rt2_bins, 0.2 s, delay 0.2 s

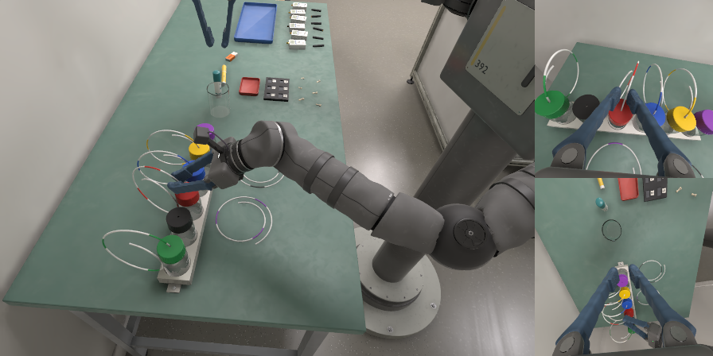R 650 -334 1093, -1 0 -100, -95 31 0, 20. L 796 -20 938, 78 -27 -57, -32 -95 0, 13. Camera 727 450 1490, -18 -61 -77, -97 24 3

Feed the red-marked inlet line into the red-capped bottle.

0 128 128 128 128 128 128 213 130 127 131 128 131 128 229
